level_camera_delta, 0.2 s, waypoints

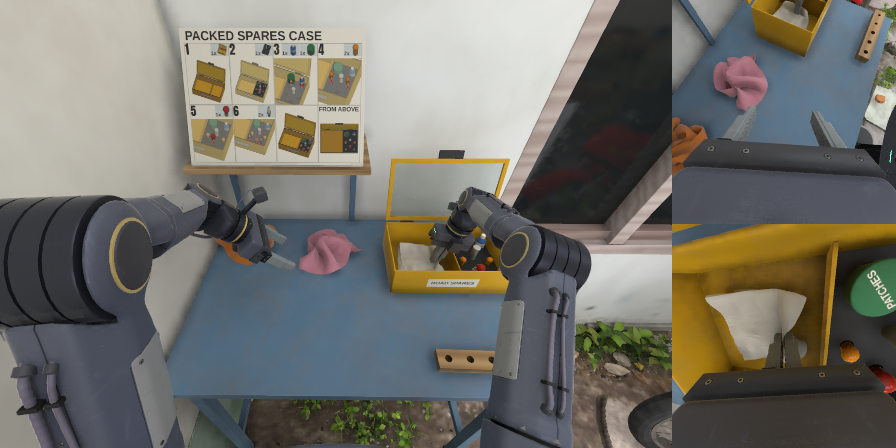R 305 657 581, -25 97 0, 97 25 -1, 3. L -122 491 457, 60 77 22, 35 0 -94, 79. Base. Head 0 41. Camera 697, 0 66 75, 100 0 0

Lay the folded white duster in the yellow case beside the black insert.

R503503500500500500497 L500500500 B500500500
